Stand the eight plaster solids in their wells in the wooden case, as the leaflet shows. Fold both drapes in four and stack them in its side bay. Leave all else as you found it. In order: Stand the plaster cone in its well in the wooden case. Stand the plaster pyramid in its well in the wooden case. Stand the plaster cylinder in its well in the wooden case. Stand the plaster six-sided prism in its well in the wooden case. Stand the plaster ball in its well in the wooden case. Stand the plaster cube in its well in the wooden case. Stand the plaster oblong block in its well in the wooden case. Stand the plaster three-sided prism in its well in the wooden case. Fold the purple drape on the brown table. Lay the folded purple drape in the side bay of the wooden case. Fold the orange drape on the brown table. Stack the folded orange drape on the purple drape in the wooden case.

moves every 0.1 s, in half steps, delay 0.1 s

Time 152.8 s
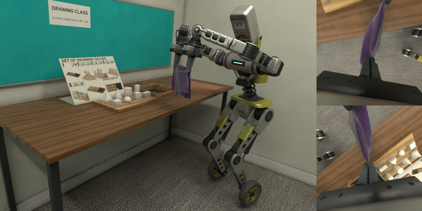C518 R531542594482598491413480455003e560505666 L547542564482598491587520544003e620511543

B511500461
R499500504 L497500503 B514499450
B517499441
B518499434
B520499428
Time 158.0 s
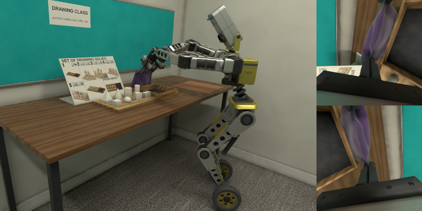C518 R495567689451578539440437550003e571513720 L474567663450577539559564450003e545532584

R546542463487500485500 L546540463488500483500
R546544463487500485500 L543544463487500485500
R543546466488500486500 L543546466487500485500
R540546466488500486500 L543548466488500486500
R540546466488500486500 L540548466490500488500
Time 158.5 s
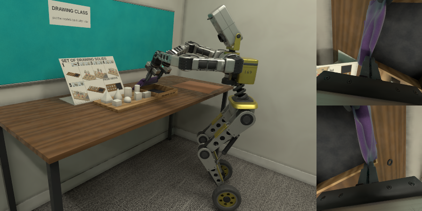C518 R508579679462588530433452556003e570517720 L487579653462588529567548444003e545533575

R539546468490500488500 L539546468490500488500
R540546466490500488500 L540546466490500485500
R540546466490500488500 L540546466490500485500
R539544468490500488500 L537544469490500488500e502506483
R536540471491500489500e496516493 L536540471493502490500
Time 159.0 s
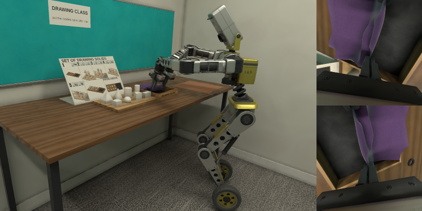C518 R519591670473594521428466560003e568524720 L497591644473594521572534440003e545537569

R533532474496500493500 L533532474494502495500
R529526475 L529526475497500497500
R526524481 L525524479
R521520484500500500519 L521520484500500500519
R512512490 L512510490
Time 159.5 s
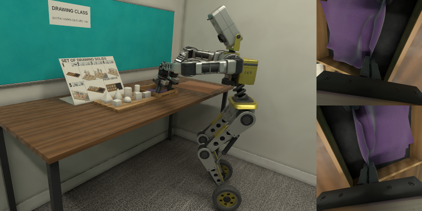C518 R527599664477596518427470561003e567528718 L506599637477596518573529439006e547539562

hold
R500500500
R501498499 L501498499
R508486494 L510488493
R514472488 L514474488
R510460490 L510460493
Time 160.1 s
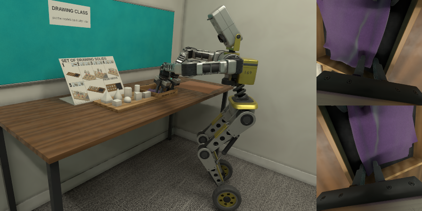C518 R529599662477596518426471561022e567528717 L507599636477596518573529438022e548539559

R499456499 L499456499
R475472512 L476470511
R458494521 L460494520
R465520517 L465522517
R482538508 L483540509
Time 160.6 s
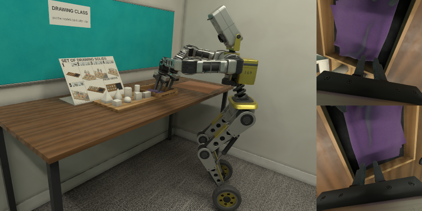C518 R525592663477596518426471561022e567525717 L504592637477596518573529439022e547536561

R494542500e496516493 L494542503
R500532500 L497532500
R500500500 L500500500
R500466500 L500466500
R500438500 L500436500
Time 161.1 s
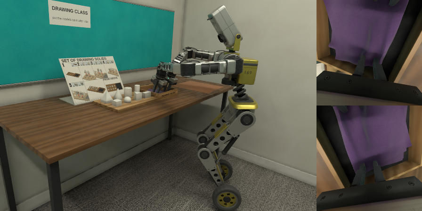C518 R523599664477596518426471561022e566528716 L502599638477596518573529438022e547540564

R500424500 L501424499e498460496
R501420501e503478500 L500420500e500456500
R501420501e508458500 L500420500
R500422500e510448495 L500422500
R500426500e510458498 L500426500
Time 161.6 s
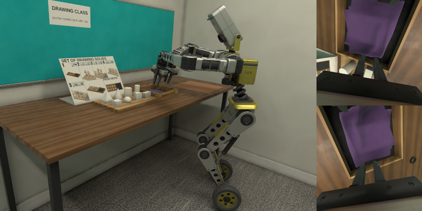C518 R523579664477596518426471561022e568519718 L502579638476596518573529439022e547530563

R500442500 L500442500
R499460501 L499460501
R500480500 L500480500
hold
hold
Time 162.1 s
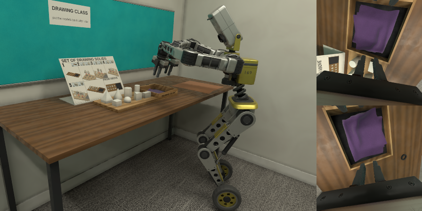C518 R523565664477596518426471561022e570512717 L502565638477596518573529438022e547524564

hold
B498500496
B492500486
R500500500 B483500470
R501498501 L503498503 B475501455
R503498503 B469502443
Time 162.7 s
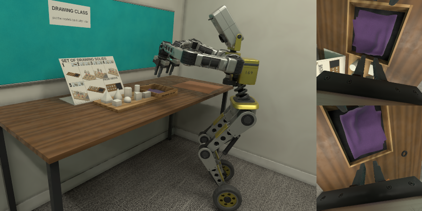C518 R527566669478596519429471564022e577512720 L505566643478596519570529435022e547524568

L500498503 B465502435
B462502431
R501500501 L501500501 B462502431
B464502435
B469502442
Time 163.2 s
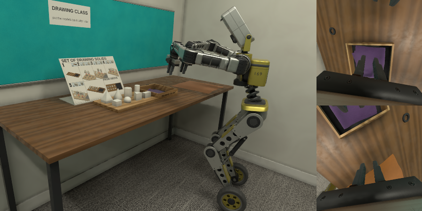C518 R558565690483596524447471579022e619512728 L530565671483596524553529420022e553524588

R499500499 B475502453
L499500499 B482501466
L497500497 B490500482
hold
R496502499 L496502499
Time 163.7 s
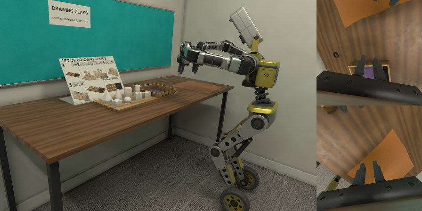C518 R580565699487596526460471587022e646512727 L550565684486596526539529413022e559524599

hold
hold
hold
B503500496
B512500484
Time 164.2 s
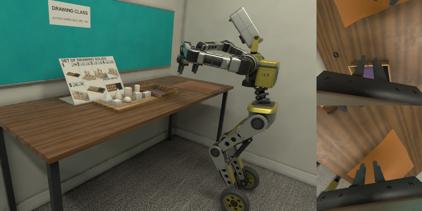C518 R579565699487596526460471587022e645512727 L549565684487596526540529413022e558524598

B525499467
R499502504 B537498452
L500502506 B545498441
R500502503 B549498435
R501500501 B549497435
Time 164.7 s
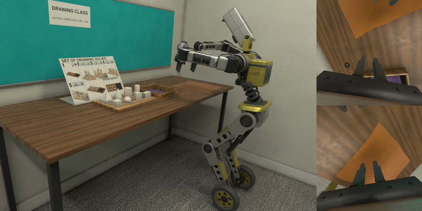C518 R579565720491596528472470591022e648512739 L547565710490596528527529408022e545524624

B546497440
B538498449
B527499463
R500498497 B514499480
R498498496 L498498496
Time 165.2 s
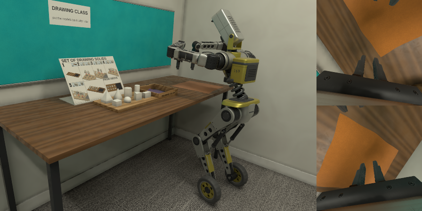C518 R585566752497596529491471595022e656512756 L551566749496596529508529405022e531524665

hold
hold
hold
hold
hold
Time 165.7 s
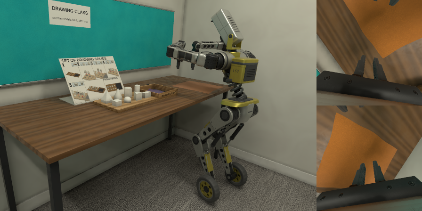C518 R585566753497596529492471595022e656512756 L551565750496596529507529405022e530524666

hold
Le499520501
Le502540510
Le503550511
Le505550513
Re501504501 Le510550512
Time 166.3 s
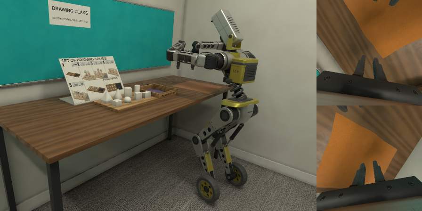C518 R585565753497596529492471595022e656512756 L551565750497596529507529405022e531531668

Le513550515
Le516546515
Le517546514
hold
hold
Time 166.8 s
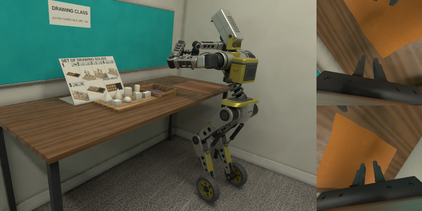C518 R585565753497596529492471595022e656512756 L551565750497596529507529405022e534544671

hold
hold
R513506510499492499503 L508504488499492499503
R529512519494484497506 L518510475494482497505
R542516528491476495500 L527516468493476496500e491498489
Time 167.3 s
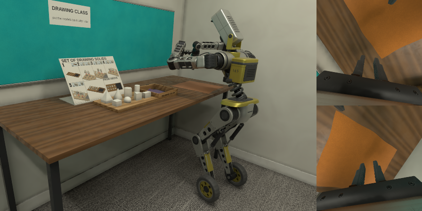C518 R587566754497596528488471595028e657513757 L553566748496596528511528405027e534545671

R549518535491470495503 L531520461491470495504e488486489
R553520537491468495500 L534520455490468493500e488484489
R555520538489468495503 L536520457490468493503e488478489
R555520538489468495500 L536520457490468493500e490476490
R555520538490468493503 L534520455488468492503e491472492
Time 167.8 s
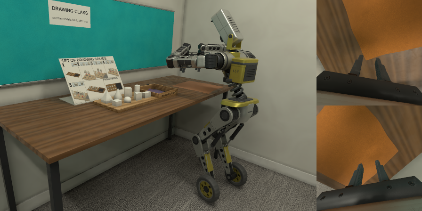C518 R601571764495598518461482590034e674518762 L561571737494598519539520410034e531543668

R553520537490468493500 L537520455488468492500e493470493
R552520538490468493504 L536520457490468493503e496482496
R553522539491468495500e547512500 L536520457490468493500
R555520538491468495503 L536518457490468493504
R553518537491468495500 L536520457490468493500e498504496
